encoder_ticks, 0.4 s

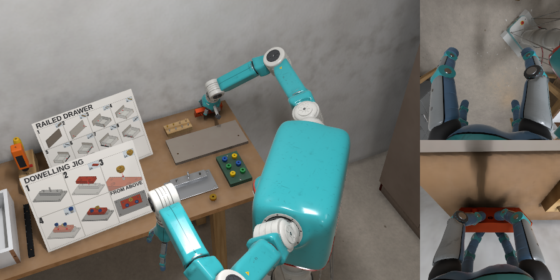R joints 76 77 -97 88 67 -58 46, 531 -541 47, 30 -36 -88, 94 -4 33, 26, tips 0 -19 122, 19 0 122, 0 20 122, -20 0 123. L joints 148 99 -117 120 -56 99 -46, 310 371 347, 0 0 -100, 0 -100 0, 126, tips 0 73 123, 73 0 123, 0 -73 123, -73 0 123. Torso joints 431. Base. Camera -104 1069 1560, 26 -66 -70, -94 -32 -5
2916,2930,942,3051,2813,1391,2569,26,0,-19,122,19,0,122,0,20,122,-20,0,123,3727,3180,711,3415,1411,3175,1522,126,0,73,123,73,0,123,0,-73,123,-73,0,123,431,0,0,2048

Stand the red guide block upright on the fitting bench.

2913,2925,949,3026,2859,1395,2527,35,0,-24,123,24,0,123,0,25,123,-24,0,123,3727,3179,711,3415,1412,3175,1523,126,0,73,123,73,0,123,0,-73,123,-73,0,123,431,0,0,2048
